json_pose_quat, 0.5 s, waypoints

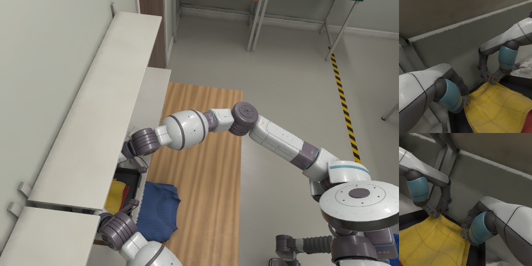R 1069 -53 1154, 38 25 -89, 88 19 43, 0, tips 23 52 152, 30 72 155, 6 69 153. L 1069 55 1155, 35 -29 -89, -86 28 -43, 0, tips 23 -52 151, 30 -70 154, 6 -66 152. Base. Camera 695 429 2194, 1 -59 -81, -99 -10 7
{"right": {"position": [1.069, -0.053, 1.154], "rotation": [0.075, 0.597, 0.767, 0.223], "gripper": 0.000, "thumb": [0.023, 0.052, 0.152], "index": [0.030, 0.072, 0.155], "middle": [0.006, 0.069, 0.153]}, "left": {"position": [1.069, 0.055, 1.155], "rotation": [0.062, -0.555, 0.798, -0.226], "gripper": 0.000, "thumb": [0.023, -0.052, 0.151], "index": [0.030, -0.070, 0.154], "middle": [0.006, -0.066, 0.152]}, "base": [0.000, 0.000, 0.000]}

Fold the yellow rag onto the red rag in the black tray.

{"right": {"position": [1.079, -0.054, 1.138], "rotation": [0.060, 0.601, 0.771, 0.202], "thumb": [0.024, 0.071, 0.144], "index": [0.029, 0.055, 0.148], "middle": [0.007, 0.065, 0.151]}, "left": {"position": [1.079, 0.056, 1.139], "rotation": [0.053, -0.568, 0.795, -0.206], "thumb": [0.024, -0.071, 0.143], "index": [0.030, -0.055, 0.149], "middle": [0.006, -0.063, 0.150]}}
